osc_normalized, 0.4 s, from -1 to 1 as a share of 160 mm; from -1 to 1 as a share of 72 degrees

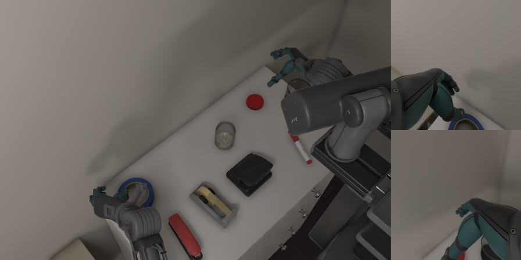R 550 -396 222, 55 39 -74, 58 -82 0, 96, tips 15 -12 123, 23 106 124, 6 106 125, -10 40 66. L 593 205 122, 50 -45 -74, -66 -75 1, 41, tips 15 -19 124, 24 -75 125, 6 -75 125, -10 -40 66. Camera 79 364 1240, 39 -36 -85, -67 -74 1

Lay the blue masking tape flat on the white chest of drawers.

[0.000, 0.000, 0.000, 0.000, 0.000, 0.000, -1.00, 0.000, 0.000, 0.000, 0.000, 0.000, 0.000, 0.000, 0.000, 0.000, 0.000, 0.000, 0.000, 0.012, -0.078, -0.285, 0.018, 0.010, 0.066, 0.12, 0.000, 0.000, 0.000, 0.000, 0.000, 0.000, 0.000, 0.000, 0.000, 0.000, 0.000, 0.000]
